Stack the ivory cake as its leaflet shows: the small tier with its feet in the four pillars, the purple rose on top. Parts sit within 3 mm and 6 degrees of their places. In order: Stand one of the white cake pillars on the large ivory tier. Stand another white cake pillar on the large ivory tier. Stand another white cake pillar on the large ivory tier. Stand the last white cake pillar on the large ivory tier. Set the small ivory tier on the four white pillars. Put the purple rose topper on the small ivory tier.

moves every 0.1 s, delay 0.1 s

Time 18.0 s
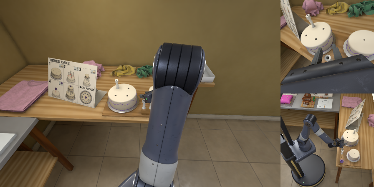C541 R506633399450556566580500560034e518533311

R545504475
R543506477
R539513482499500499500
R531519489
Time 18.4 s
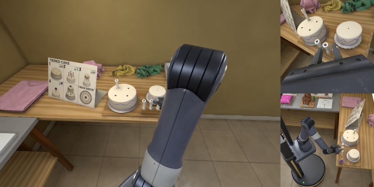C541 R525634388450556566580500560034e527533307

R516521498
R503519505
R497512506
hold
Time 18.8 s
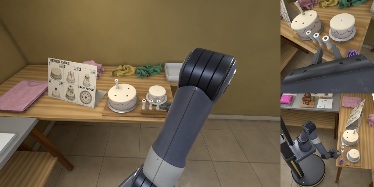C541 R533643386450557566580500560034e534537312

hold
hold
R498503503
R495506506
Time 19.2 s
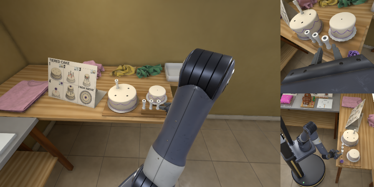C541 R532644387451557566580500560034e534538313

R492509510
R491511512
R490512513
R490511513
